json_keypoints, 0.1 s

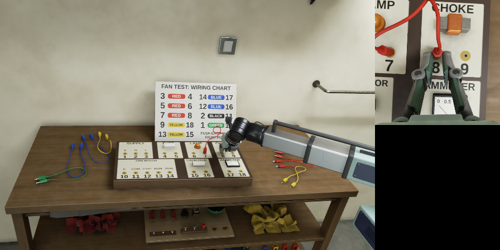R 622 562 81, 59 1 -81, 7 -100 4, 14. Base. Camera -572 987 884, 86 -18 -49, -15 -98 9
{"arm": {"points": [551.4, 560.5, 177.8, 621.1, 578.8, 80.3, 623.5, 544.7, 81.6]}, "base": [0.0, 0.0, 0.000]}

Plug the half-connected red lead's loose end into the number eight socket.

{"arm": {"points": [552.4, 560.4, 174.5, 621.6, 571.8, 76.6, 623.0, 551.7, 77.3]}, "base": [0.0, 0.2, 0.000]}
